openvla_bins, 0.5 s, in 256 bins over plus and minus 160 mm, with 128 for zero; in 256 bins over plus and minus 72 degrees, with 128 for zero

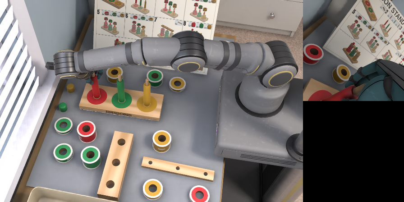R -182 -71 1198, -2 56 83, 50 -71 49, 15, tips 12 25 104, 20 53 105, 5 53 105. Base. Camera 1848, 2 -56 -83

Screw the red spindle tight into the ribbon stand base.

128 127 128 128 114 107 76 127 121 129 128 134 128 128 134 129 128 128 128
